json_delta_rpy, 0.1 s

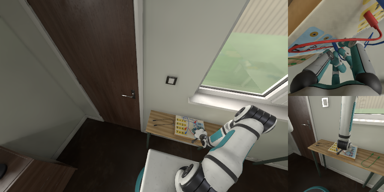R 544 -207 73, 77 2 -64, 64 2 77, 19, tips 0 28 100, 23 -8 146, 9 9 145, -9 9 145, -24 -7 146. Base. Camera 18 206 1017, 65 17 -74, 25 -97 0

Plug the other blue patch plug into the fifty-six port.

{"arm": {"position": {"x": -0.8, "y": -0.4, "z": -1.9}, "grip": 0.04}}
